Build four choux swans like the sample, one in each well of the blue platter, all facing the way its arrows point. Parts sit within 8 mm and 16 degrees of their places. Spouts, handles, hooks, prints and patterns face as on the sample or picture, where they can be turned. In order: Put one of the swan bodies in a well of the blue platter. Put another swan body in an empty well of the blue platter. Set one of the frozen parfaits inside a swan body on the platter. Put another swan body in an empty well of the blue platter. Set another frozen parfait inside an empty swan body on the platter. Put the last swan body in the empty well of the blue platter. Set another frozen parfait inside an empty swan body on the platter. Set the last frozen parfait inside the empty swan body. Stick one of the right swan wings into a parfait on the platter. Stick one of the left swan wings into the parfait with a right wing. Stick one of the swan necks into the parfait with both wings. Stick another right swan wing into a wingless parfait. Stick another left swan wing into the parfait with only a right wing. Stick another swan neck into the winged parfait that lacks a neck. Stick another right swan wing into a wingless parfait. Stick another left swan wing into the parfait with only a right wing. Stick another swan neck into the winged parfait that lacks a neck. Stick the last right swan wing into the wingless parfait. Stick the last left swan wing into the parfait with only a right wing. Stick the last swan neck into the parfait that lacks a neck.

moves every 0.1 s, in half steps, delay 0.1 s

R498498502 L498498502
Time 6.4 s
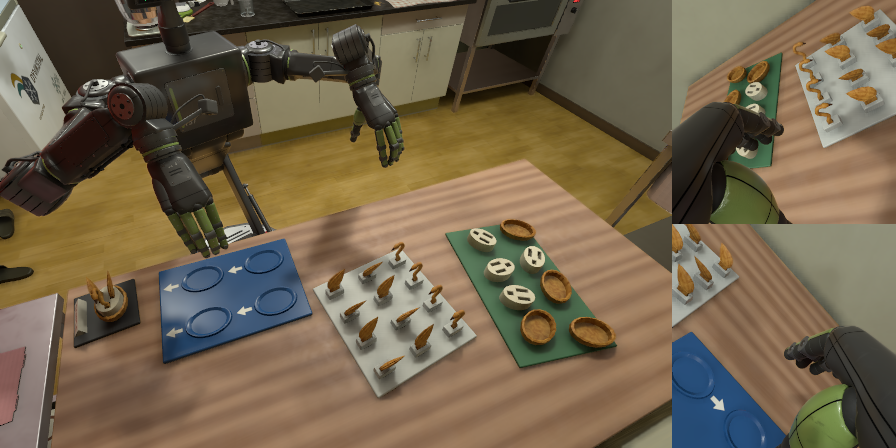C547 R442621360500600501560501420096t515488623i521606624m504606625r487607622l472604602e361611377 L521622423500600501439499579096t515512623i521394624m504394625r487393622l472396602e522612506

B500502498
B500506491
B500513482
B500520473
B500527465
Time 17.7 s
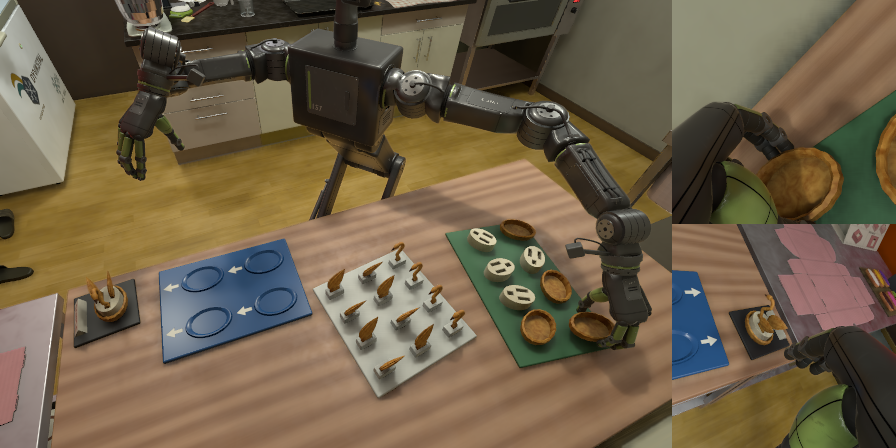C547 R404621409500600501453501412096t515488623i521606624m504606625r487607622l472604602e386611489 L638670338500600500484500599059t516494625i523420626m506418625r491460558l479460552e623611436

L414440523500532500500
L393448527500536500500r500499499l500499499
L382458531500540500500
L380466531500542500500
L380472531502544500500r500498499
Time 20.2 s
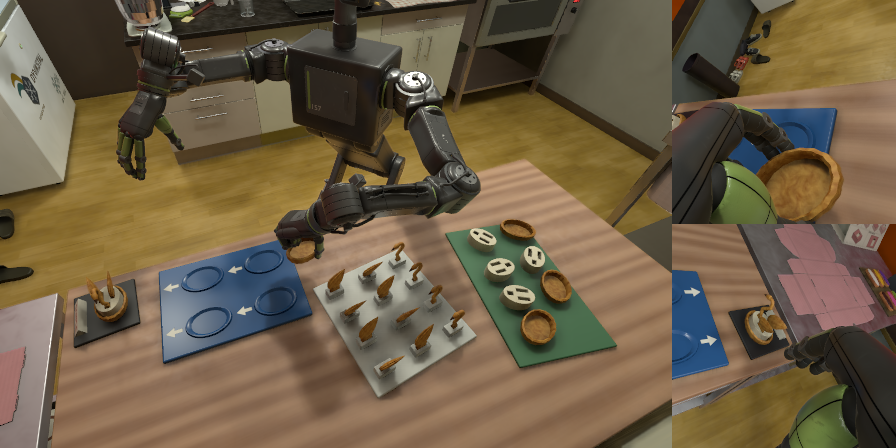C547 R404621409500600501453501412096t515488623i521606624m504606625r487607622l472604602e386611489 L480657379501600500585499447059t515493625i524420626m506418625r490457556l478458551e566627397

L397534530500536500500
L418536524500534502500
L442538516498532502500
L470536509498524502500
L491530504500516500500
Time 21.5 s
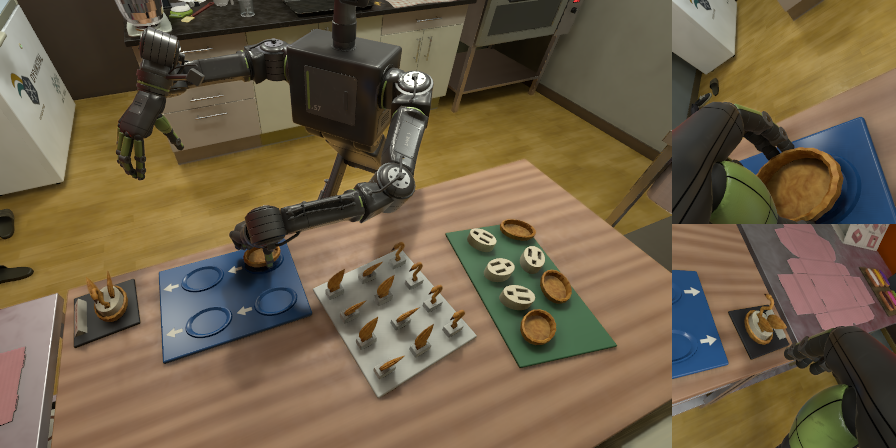C547 R404621409501600501453501412096t515488623i521606624m504606625r487607622l472604602e386611489 L457671385501600500559499419059t515494625i524420625m506418625r490457556l478458551e532630399

L506498501
hold
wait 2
L502502502500502500500
L501504504500504502500
L499506506500504502500
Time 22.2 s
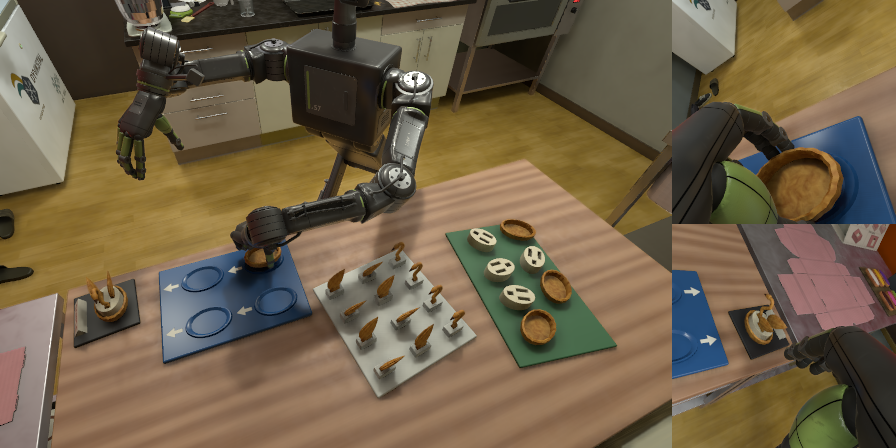C547 R404621409501600501453501412096t515488623i521606624m504606625r487607622l472604602e386611489 L457671385501600500559499419059t515494625i524420625m506418625r490457556l478458551e532630399

L499506504
L499508504500502500500
L501506506500504500500
L501504504t502491500m499504499
L502504502
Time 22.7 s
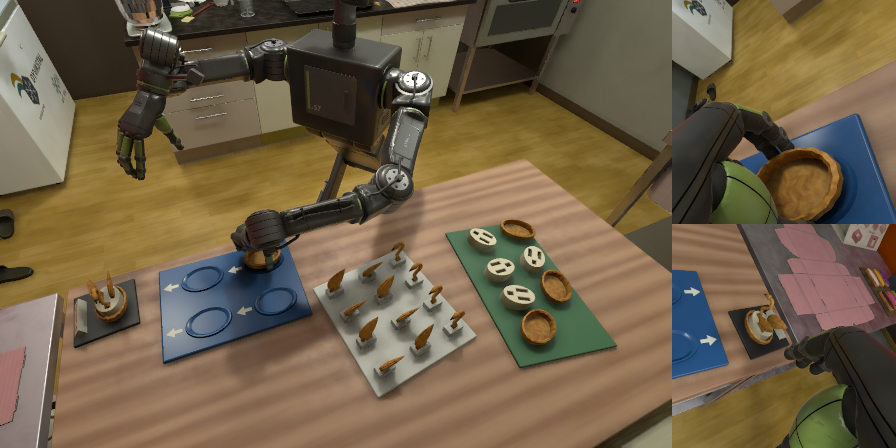C547 R404621409501600501453501412096t515488623i521606624m504606625r487607622l472604602e386611489 L457673386500600500556500417059t515494625i524420625m506418625r490457556l478458551e531631400

L502506502
L502506502
hold
L502504502t499491500
hold
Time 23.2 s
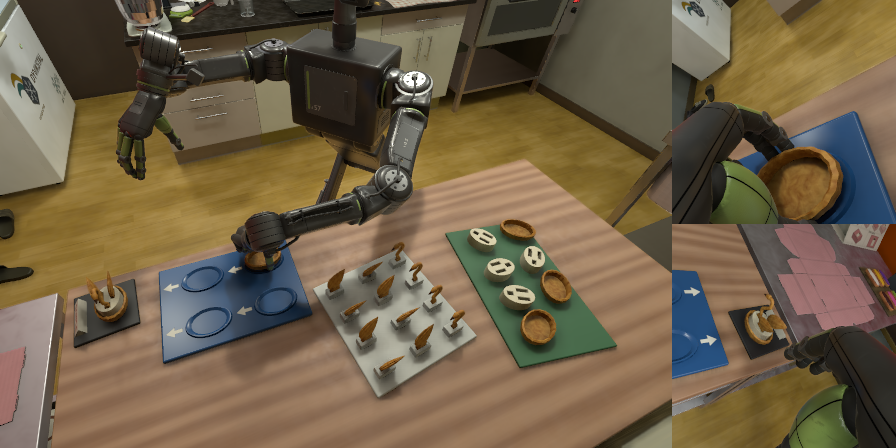C547 R404621409501600501453501412096t515488623i521606624m504606625r487607622l472604602e386611489 L457675386500600500556500417059t517494625i524420625m506419625r490457556l478458551e531632400

L502498500
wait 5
Lt499493500i500503500m500503500
L502498502t499498500i500501500m500501500
Lt500501500i500499500m500499500
Lt500503500i500497500m500497500
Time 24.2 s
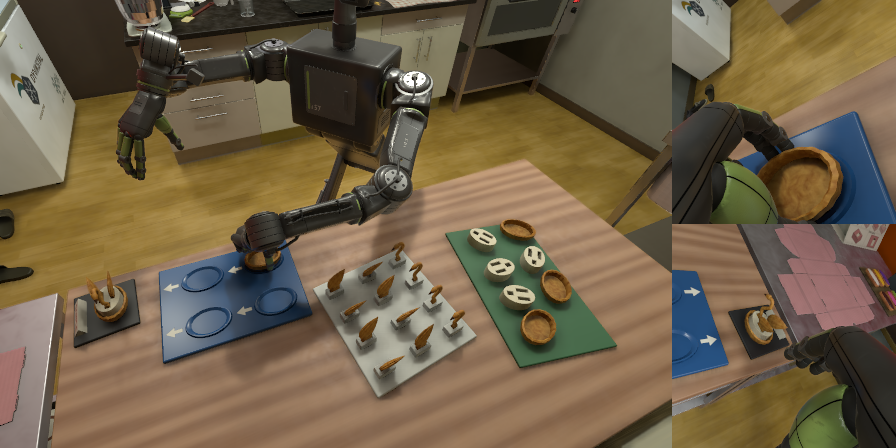C547 R404621409501600501453501412096t515488623i521606624m504606625r487607622l472604602e386611489 L457675386500600500556500417061t516494625i524420625m506418625r490457556l478458551e531632400

Lt500505500i500495500m500495500
Lt500514499i500480500m500482500r500502504l500502503
Lt499514499i500481500m500481500l501503505
Lt499508499r500502507l500501503
Li500496500l501501505
